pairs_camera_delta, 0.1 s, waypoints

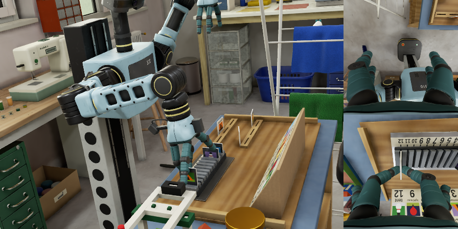R 54 130 1004, 27 93 25, 43 -35 83, 0, tips 19 -7 130, 19 7 130, -19 92 115, -19 -92 115. L 144 -332 1567, 12 93 35, -41 36 -84, 112, tips 19 66 131, 19 -66 131, -19 -66 131, -19 66 131. Base. Camera 560, -12 -93 -35

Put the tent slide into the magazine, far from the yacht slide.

R: position x=+0 y=+0 z=+0 rotation rx=+0.1 ry=-0.7 rz=-0.1 thumb thumb_x=+0 thumb_y=+9 thumb_z=-4 index index_x=+0 index_y=-13 index_z=-6 middle middle_x=+0 middle_y=-1 middle_z=+1 ring ring_x=+0 ring_y=+1 ring_z=+1 | L: position x=+0 y=+0 z=+0 rotation rx=-0.1 ry=+0.0 rz=+0.0 | base forward=+0 left=-1 turn_left=+0.0
